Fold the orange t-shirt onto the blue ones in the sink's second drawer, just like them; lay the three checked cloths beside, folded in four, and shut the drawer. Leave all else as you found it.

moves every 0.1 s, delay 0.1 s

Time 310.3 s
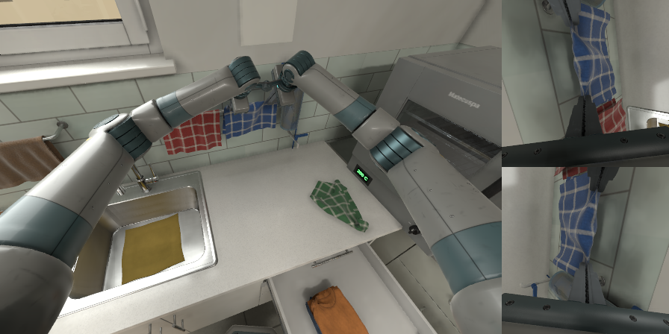C545 R515599439479571567479429568002e583575331 L478598426479571567521571433003e421572338 E503545

R501495495
L501498497500500500507
hold
L500499498
hold
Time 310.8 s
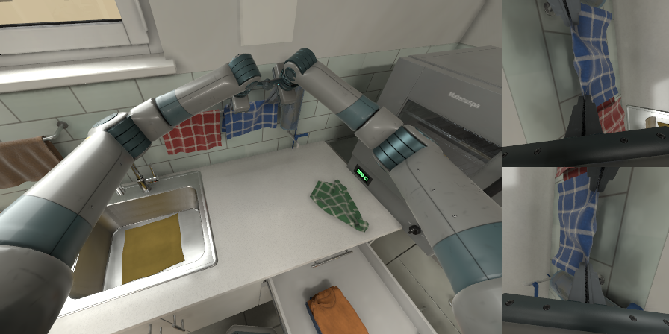C545 R516597438479571567479430568002e584575331 L478597425479571567521571432003e421572338 E503545

hold
hold
hold
hold
R500499498
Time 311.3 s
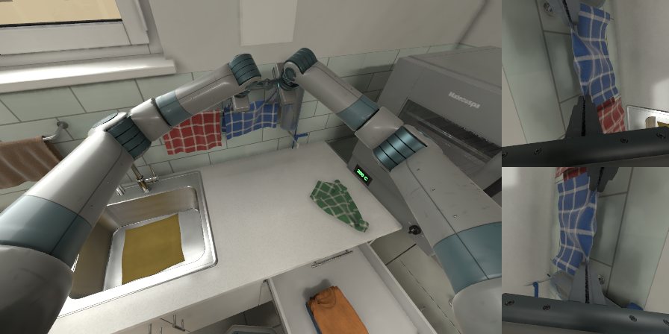C545 R516597438479571567479429568002e584575331 L478597425479571567521571432003e421572338 E503545

hold
hold
hold
hold
hold
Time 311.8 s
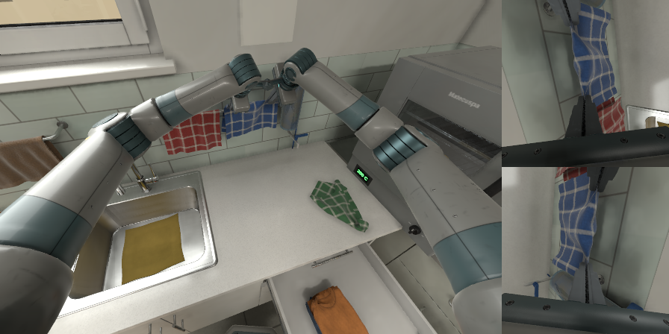C545 R516597438479571567479429568002e584575331 L478597425479571567521571432003e421572338 E503545

hold
hold
hold
hold
R502495491501500500490 L502495492501500500490
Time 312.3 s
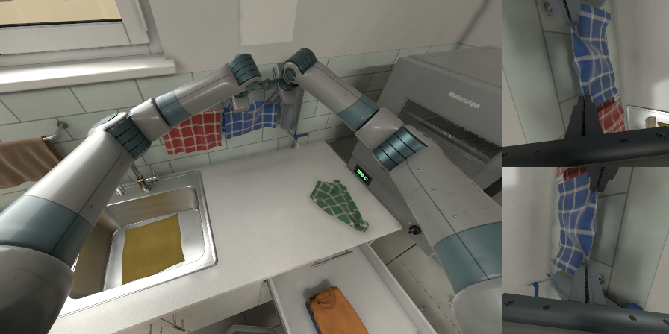C545 R516597438479571567479429568002e584575331 L478597425479571567521571432003e421572338 E503545

R504490484 L504491485
R507484472 L507484474502501499500
R509480464502500501500 L509479466502502499500
R510480458 L509479460503502499500
R509483456502500501500 L509483457503503499500
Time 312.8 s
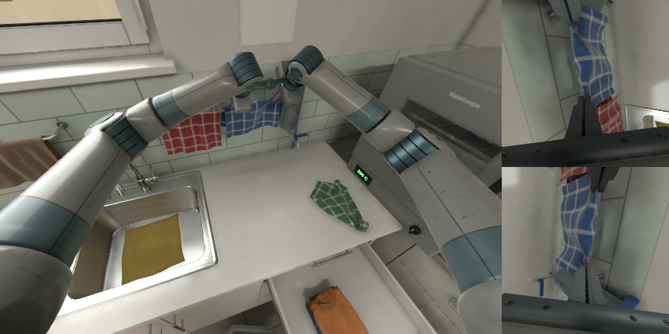C545 R518593431479570568479428567002e590575329 L480594419480570569521572434003e419571338 E503545

R508490455 L508490456502503498500
R507497455 L506497456501503497500e489498498
R505506454499500500500 L504506455499503496500e481493497
R502512454498500499500 L503512455499503496500e478485497
R500519455497500499500 L500519456498503496500e475484496
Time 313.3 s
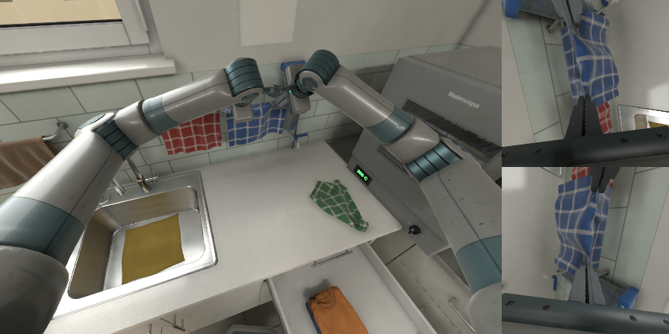C545 R521591412478568570480427565002e601578324 L483590401486568572521573435003e415571337 E503545

R497524457497500499500 L498524458498503496500e473483495
R495530461495500499500 L494530461496503496500e474487494
R492533466494499498500 L491534465494503496500e474500492
R488538471491499497500 L488538470491502495500e474513490
R485540475490500497500 L485541475490501495500e473522488
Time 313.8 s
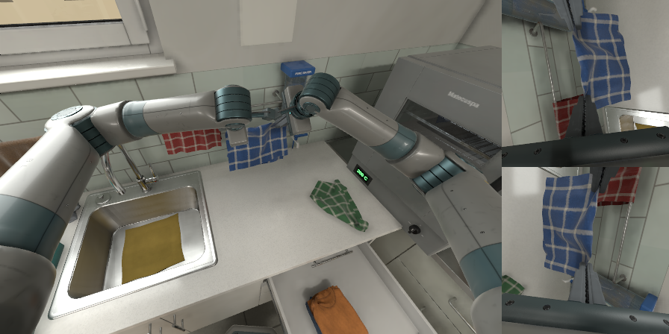C545 R520600399479572567479430568002e605584321 L483599387492571570521570432003e405566336 E503545

R482543478489500497500 L483544478489501495500e473526486
R482545480489500497500 L482545480490501496500e472526485
R482546483489500497500 L481546483490501496500
R483547486489500497500 L483547485490501496500
R483547489490500496500 L484547488489501496500
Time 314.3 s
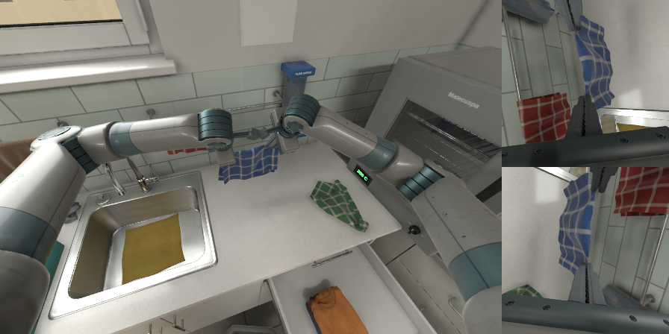C545 R514619390483582555476443578002e600591321 L476619378498581559525558422003e395575330 E503545

R485547491490500497500 L484548491490500496500
R485548493490500497500 L485548494490500496500
R486547495491500497500 L485548496490500497500
R488541497492500497500 L488541497492500497500e490524486
R491533497494500498500 L490532497494500498500
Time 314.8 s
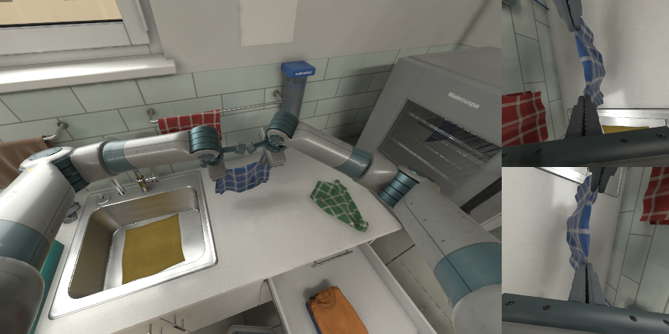C545 R508636387486589544474454585002e592597322 L470636375503587549527546415003e386585323 E503545

R495520498496500499500 L495520498496500499500
R498510498
hold
L501500498
hold
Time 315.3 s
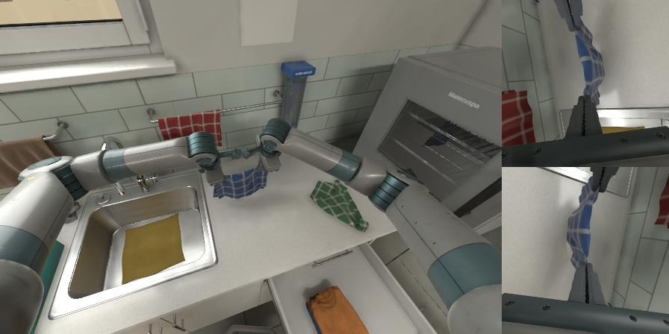C545 R506645387488591539473459587002e588600322 L468645375504590543527541413003e384589320 E503545

hold
hold
hold
hold
hold
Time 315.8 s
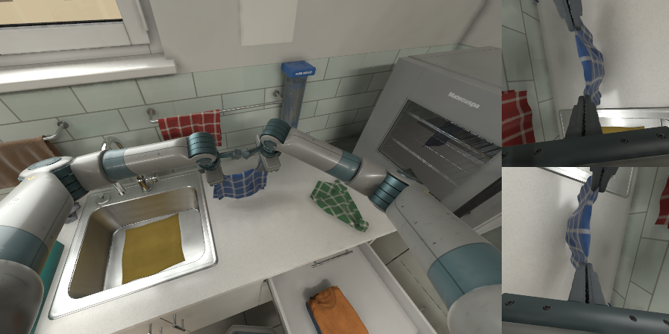C545 R506645387488591539473459587002e588600322 L468645375504590543527541413003e384590320 E503545

hold
hold
hold
hold
hold
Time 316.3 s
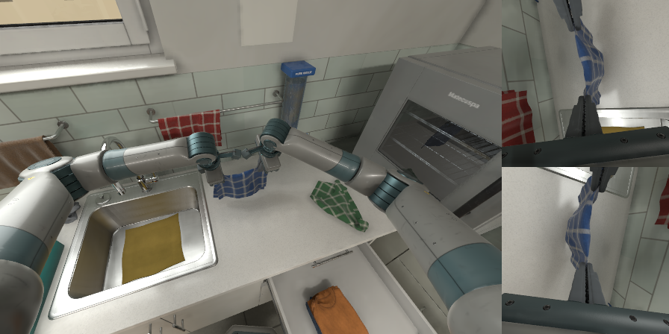C545 R506645387488591539473459587002e588600322 L468645375504590543527541413003e384590320 E503545

hold
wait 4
R502504497 L501504497
R503509494 L501509494
R504517490 L503517489500500499500
R506523487 L504523486
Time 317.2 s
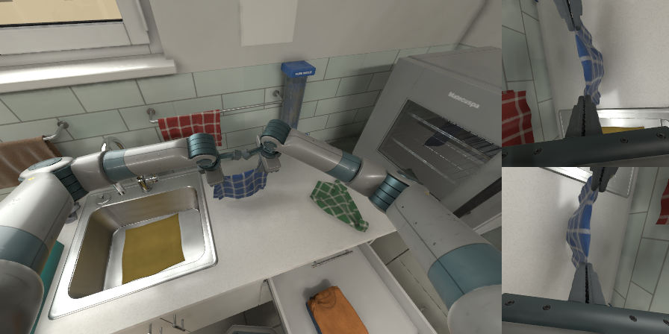C545 R506646386488591539473459587002e588601321 L468646375504590543528541413003e384590320 E503545

R507526484501500500500 L505527483501500500500
R507527482 L505528481
R507527480502500501500 L506527479502500501500
R507526478 L506526478
R507527477 L507526477501500502500
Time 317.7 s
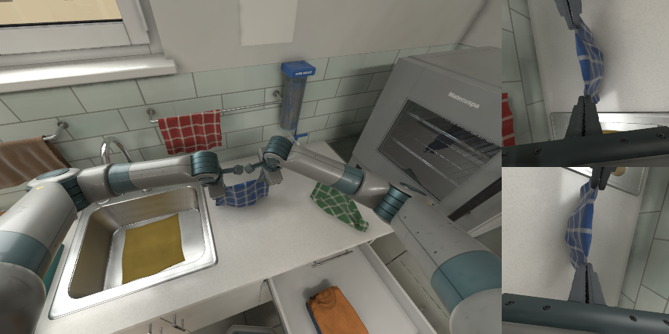C545 R508656381488591540473458587002e592607317 L469657369504590544528542413003e385597317 E503545

R507526477501500501500 L507526477501500502500
R507525477502500500500 L508525477501499502500
R507525477 L507526477502499502500
R508525476502500500500 L507525477
R507524476502500501500 L507524476502500502500
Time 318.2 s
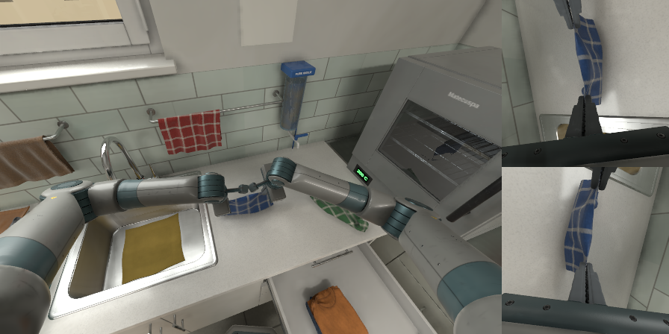C545 R511667373487590542473456586002e597615310 L472667360502589546527544414003e387605315 E503545

R508523475 L508523475
R508522474502500501500 L508522474502499502500e511517495
R508521473 L508521473
R508520472502499501500 L508520472502499502500
R508520472502500501500 L509519472
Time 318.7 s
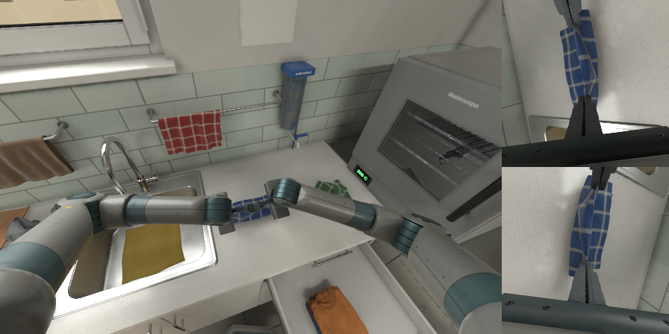C545 R513676364486589544474454585002e602621302 L475676352500588548527546415003e391613312 E503545

R508519471502500501500 L509519472502499502500
R509519471503500500500 L508518472502499502500
R508518471 L509518471502499502500
R508517471502500500500 L508517470501499502500
R509516471 L509516470500499502500
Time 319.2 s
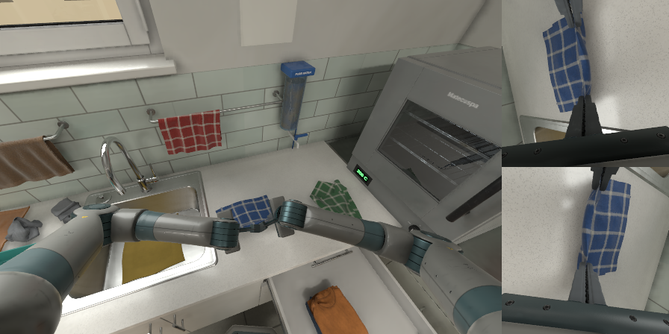C545 R517684354485587547474451583002e607626293 L478684342497586550526549417003e396621309 E503545

R508513474 L508513474500499502500
R507510479 L506510478
R504505486
hold
L500500497
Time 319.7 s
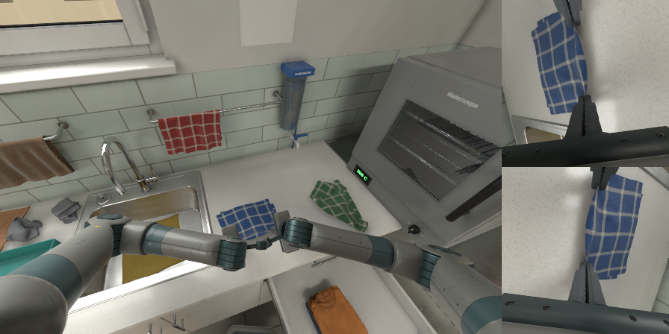C545 R520690344485587548474450583002e611630287 L481690332494586551526550418003e401628306 E503545

hold
hold
hold
R500499497499500500510 L500499497499500500510
R501499496499500500516 L501499496498500500515
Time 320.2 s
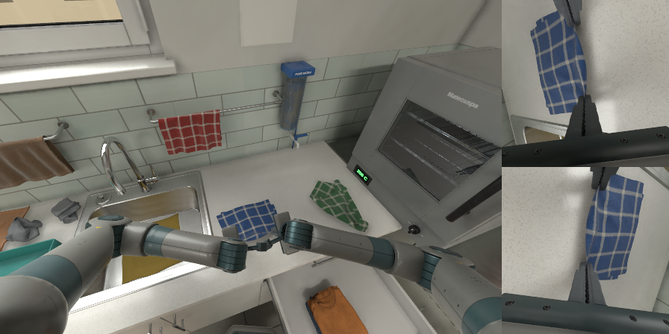C545 R520690343485587548474450583002e611630286 L481690331494586550526550418003e402628305 E503545

R501497494497500499500 L501497494497500500500
R502495492496500499506 L502495492495500499507
R501490491493500498500 L502489491493500498500e498492507
R501485492490500497503e497487519 L501485492490500497503
R501479499488500496500 L498480498488500497500
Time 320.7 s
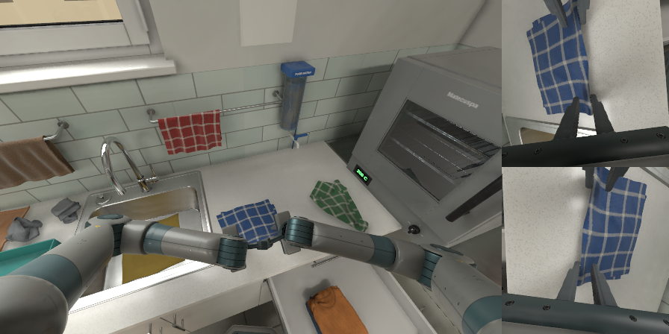C545 R521689341486589544474454585024e611629287 L482689329495589546526546415025e402627306 E503545

R500477507487500496500 L494478504487500497500
R498477518488500496500 L489477514488499497500
R496478526489500497500 L484478522488499497500
R495479533490500497500 L480479529489499497500
R494480537490500497500 L478481533490499497500
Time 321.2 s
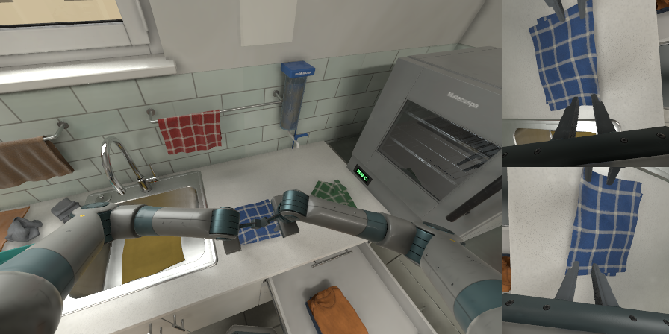C545 R521681345491595529472469591027e607622298 L479681331498595531529530409028e396620310 E503545

R494484540490500497500 L477484534490500497500
R494488541490500497500 L477488534490500497500
R493495541490500497500 L477494534490500497500
R492500542490500497500 L477501534490500497500
R491505542490500497500 L478505534490500497500
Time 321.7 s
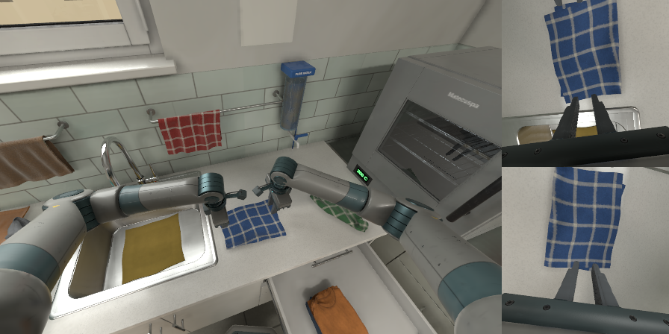C545 R518676362496599514470485594027e597614310 L470676346502599516530514406028e387609312 E503545

R491507541490500497500 L478508532490500497500
R492507536491500497500 L482507528491500497500
R494505528494500498500 L485506522493500497500
R497503517496500499500 L491503513
hold
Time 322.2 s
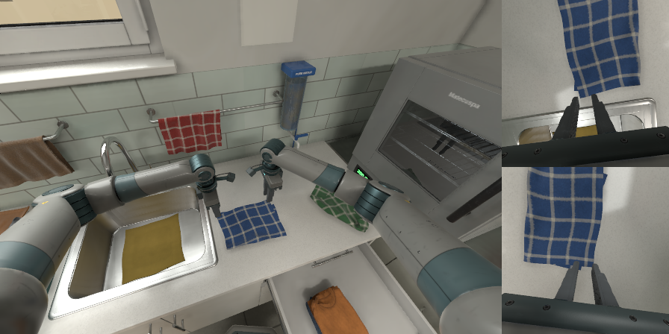C545 R515679376500600501470499595027e581608319 L462679357506600503530501405028e385605312 E503545

R501499502500500500500
L501499499
hold
hold
R500500499
hold
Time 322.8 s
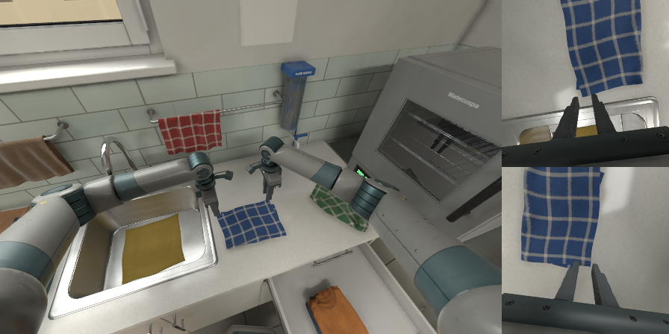C545 R514679378500600500470500595027e578608321 L461679358507600502530500405028e384605313 E503545

R501500499 L501499499
R501500499 L502499499
hold
hold
hold
R501503500 L500502499500500501500
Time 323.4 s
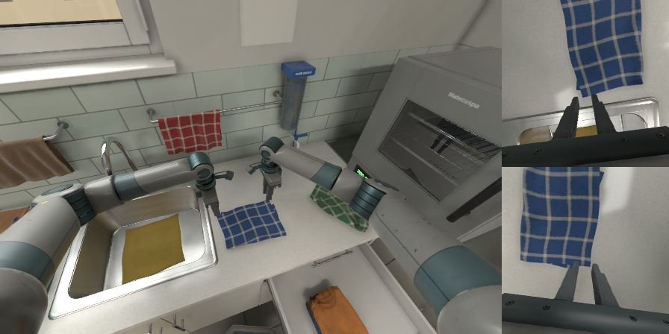C545 R514679378500600500470500595027e578608321 L461679358507600502530500405028e384605313 E503545

R501507500 L500507499499500502500
R501513501 L500513499499500503500
R501518502 L499518500499500503500
R501521503 L499521501499500504500
R502521503 L498521501499500504500
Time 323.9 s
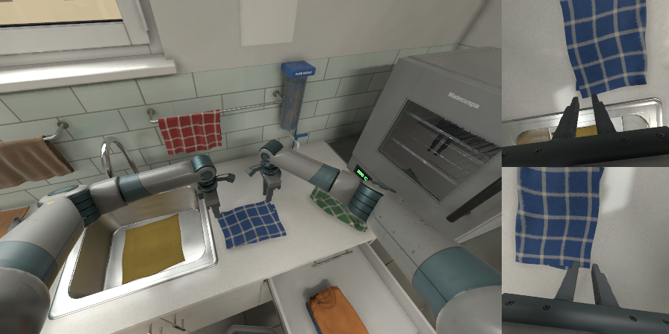C545 R514684379500600500470500595027e577609320 L461684359504600501530500405028e386607313 E503545

R501518502 L499519500499500504500
R502514501 L499515499
R501509500 L500509499500500502500
hold
hold
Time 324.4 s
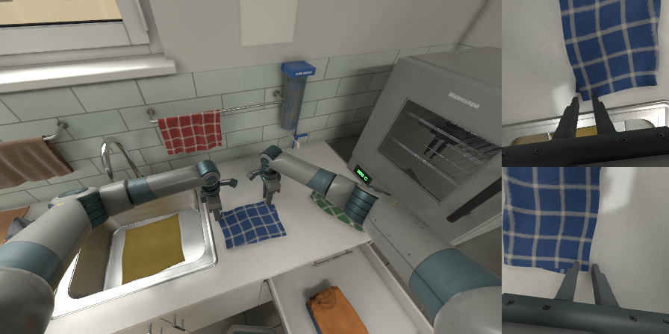C545 R515690380500600500470500595027e575611319 L460690359500600500530500405028e390609313 E503545

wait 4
R501498499
hold
hold
L500500499
R500500499 L500501499
R500501499 L500502499
R500502499 L501502499
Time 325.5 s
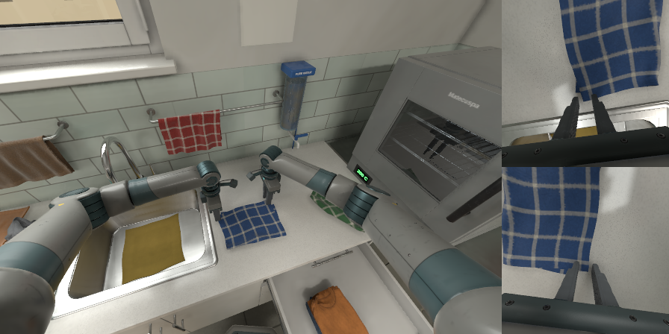C545 R515690380500600500470500595027e574611319 L460691359500600500530500405028e390610313 E503545

R501503499 L501502499
R501503499 L501502499
L501502499
hold
hold
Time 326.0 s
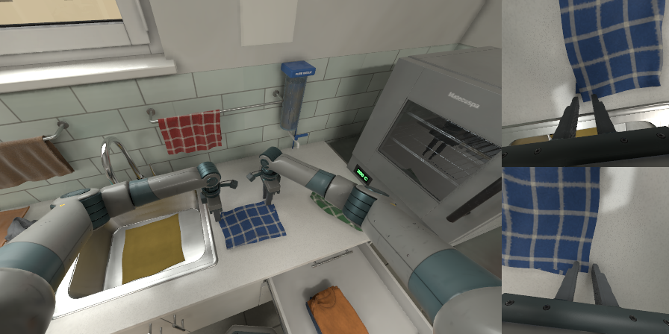C545 R515692380500600500470500595027e574612319 L460692359500600500530500405028e391610313 E503545

hold
R501500498500500500494 L500499498500500500494
R501500497 L501500497
R501501496500500500493 L501501496500500500495
R502502495 L501501496
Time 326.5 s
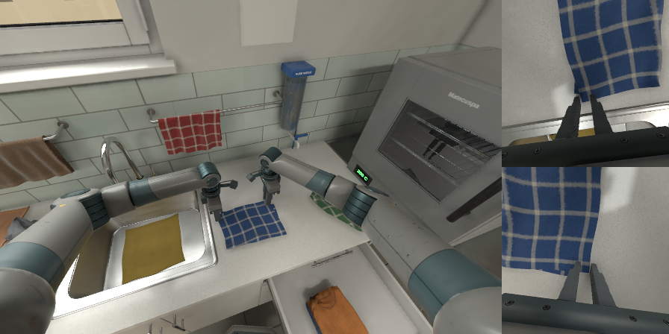C545 R515692380500600500470500595014e574612319 L460692359500600500530500405017e391610313 E503545

R502502495500500500496 L501501495500500500493
R502502495 L502501495
R502502495500500500497 L502501495500500500497
R502502494 L502502495
R502502494500500500495 L501502495500500501495
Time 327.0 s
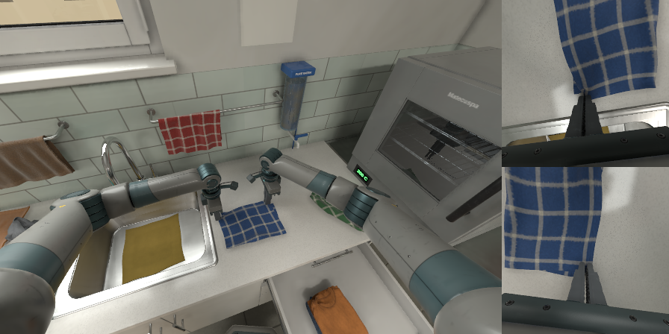C545 R515692379500600500470500595004e575613319 L461692358500600500530500405003e390611313 E503545

R502502494 L501502495
R503501495 L501502495
L500502496500500500500
R502502497
L500502497
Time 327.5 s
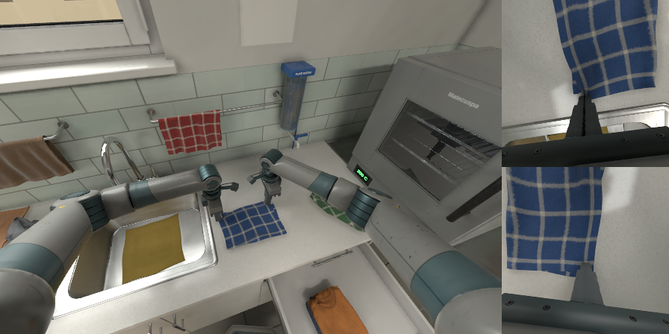C545 R516692378500600500470500595000e576613318 L461692357500600500530500405002e390611313 E503545

hold
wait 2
R501500498
R501498499500500500512
R501497501
R500495504499500499517
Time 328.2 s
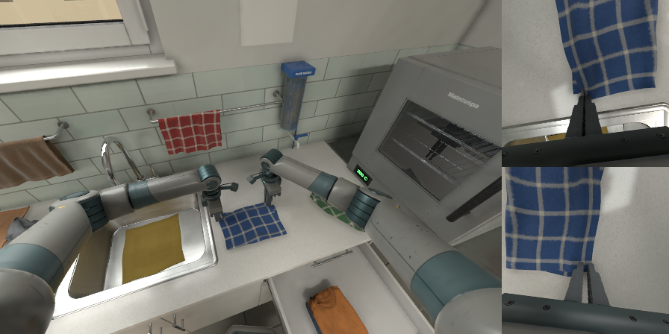C545 R515692378500600500470500595012e576613318 L461692357500600500530500405002e390611313 E503545

R499495506498500499500
R498496508498500499500
R498499506
R499501504
R500502501
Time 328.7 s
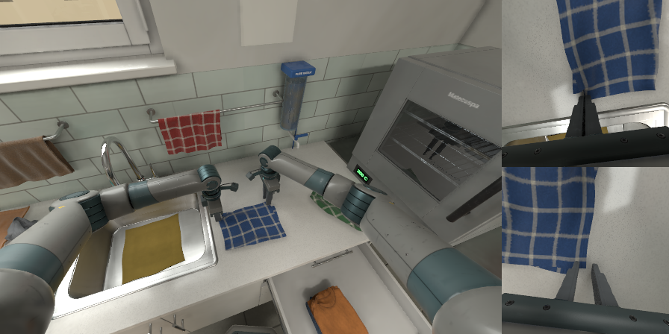C545 R515691380501600498470502595026e573611320 L462692356500600500530500405002e390611312 E503545

hold
R500500499500500500500
hold
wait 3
R501501499
R501502499
